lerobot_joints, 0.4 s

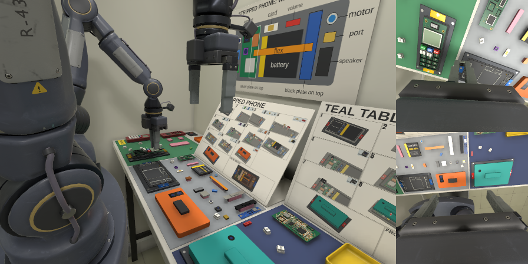R joints -20 1 7 100 -18 89 29, 339 -165 295, 0 0 -100, 0 -100 0, 110. L joints -24 15 -25 126 -20 42 30, 345 222 74, 0 -1 -100, 26 -96 1, 12. Torso joints 458. Base. Camera 114 -512 348, 48 83 -28, 87 -50 3
{"right_j1.pos": -20.2, "right_j2.pos": 0.8, "right_j3.pos": 6.7, "right_j4.pos": 99.9, "right_j5.pos": -17.8, "right_j6.pos": 88.7, "right_j7.pos": 28.7, "right_grip.pos": 100, "left_j1.pos": -23.8, "left_j2.pos": 14.8, "left_j3.pos": -24.6, "left_j4.pos": 125.7, "left_j5.pos": -20.2, "left_j6.pos": 42.5, "left_j7.pos": 30.3, "left_grip.pos": 10, "t1.pos": 458.5, "forward.pos": 0.0, "left.pos": 0.0, "turn_left.pos": 0.0}

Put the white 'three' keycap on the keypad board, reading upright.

{"right_j1.pos": -20.2, "right_j2.pos": 0.8, "right_j3.pos": 6.7, "right_j4.pos": 99.9, "right_j5.pos": -17.9, "right_j6.pos": 88.7, "right_j7.pos": 28.8, "right_grip.pos": 100, "left_j1.pos": -12.0, "left_j2.pos": 12.2, "left_j3.pos": -26.7, "left_j4.pos": 127.9, "left_j5.pos": -23.2, "left_j6.pos": 38.2, "left_j7.pos": 3.8, "left_grip.pos": 8, "t1.pos": 458.5, "forward.pos": 0.0, "left.pos": 0.0, "turn_left.pos": 0.0}
